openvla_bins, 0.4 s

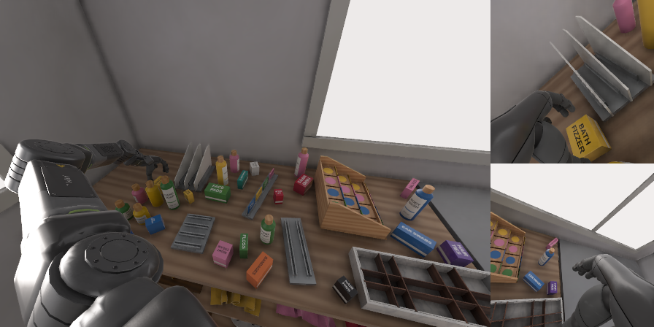R 508 15 294, 1 80 60, 67 -45 59, 96, tips 15 -12 123, 21 106 124, 4 106 125, -13 107 122, -28 104 102. L -404 59 855, 1 80 59, -32 57 -76, 77, tips 15 -1 124, 24 -92 125, 6 -93 125, -10 -40 66, -22 -39 59. Base. Head 42 36. Camera 641, -1 -80 -60

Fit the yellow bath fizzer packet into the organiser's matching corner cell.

128 128 128 128 128 128 255 128 128 128 128 128 128 128 128 128 128 128 128 128 128 128 127 135 135 130 124 127 204 128 128 128 128 128 128 128 128 128 128 128 128 128 128 128 128 128 128 128 128
